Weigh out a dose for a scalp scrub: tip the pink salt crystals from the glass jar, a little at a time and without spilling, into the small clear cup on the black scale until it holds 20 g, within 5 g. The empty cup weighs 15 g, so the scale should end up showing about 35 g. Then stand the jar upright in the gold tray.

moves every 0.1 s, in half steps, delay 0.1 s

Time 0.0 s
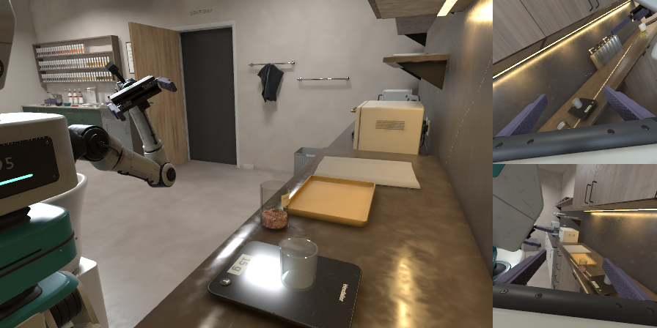C516 R408501347573507568568501426128e350559261 L442513433548507413420543459128e424581502

hold
L506502499
L517504494
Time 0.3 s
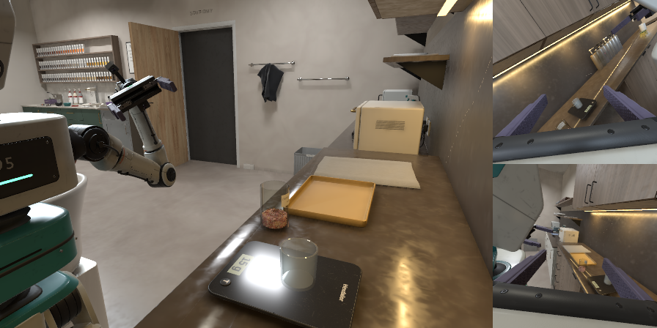C516 R408501347573507568568501426128e351559261 L442513433548507413420544459128e424581502

L536510488
L557514481
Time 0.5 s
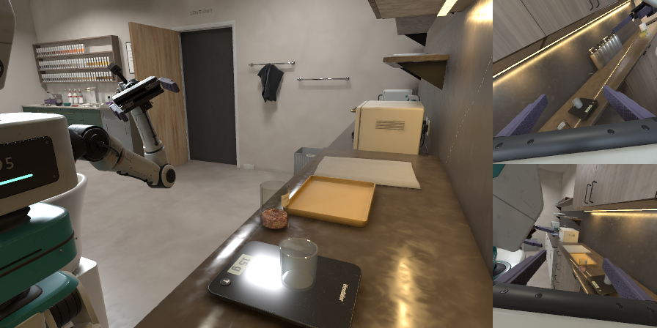C516 R408501347573507568568501426128e351559261 L444513432548507413420544459128e424582502

L574518475
L588524470500498502500
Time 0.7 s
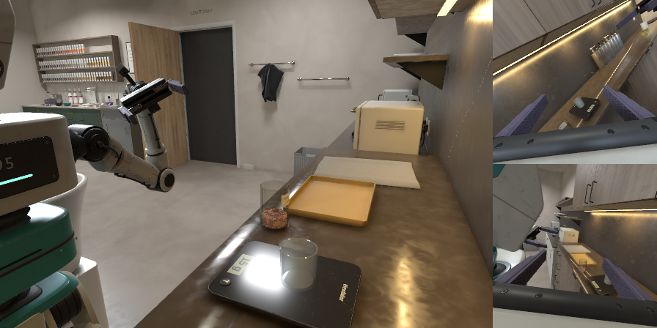C516 R408501347573507568568501426128e350559261 L452515430548507413420543460128e423584500

L593528469502492508500
L594532471503484514500
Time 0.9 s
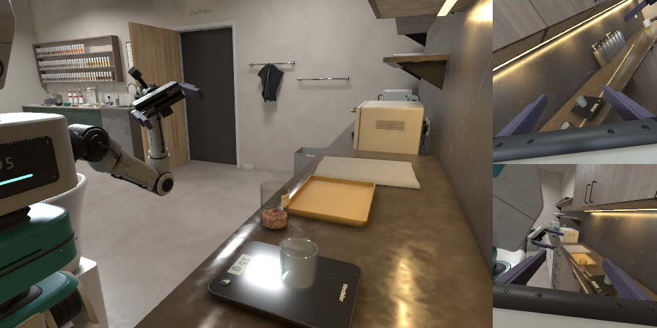C516 R408501347573507567568501426128e350559261 L461518426548508413419542459128e422586499

L583532475504478520500
L567530481505474523500
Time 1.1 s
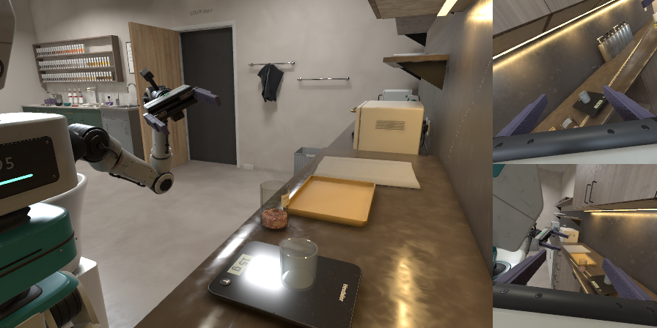C516 R408501347574507567568501426128e350559261 L471522423553513416419538455128e422584501

L556526485508474525500
L551526489508474525500
